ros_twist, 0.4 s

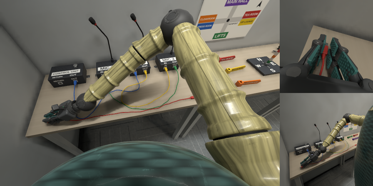R 429 445 37, -14 89 -43, 99 16 0, 14. Base. Camera 126 -1 634, 61 -1 -79, -1 -100 0

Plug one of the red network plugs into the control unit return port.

twist: {linear: {x: 0.037, y: 0.006, z: 0.061}, angular: {x: 0.01, y: 0.01, z: -0.54}}
gripper: {position: 0.000}
cmd_vel: {linear: {x: 0.000, y: 0.000}, angular: {z: 0.000}}
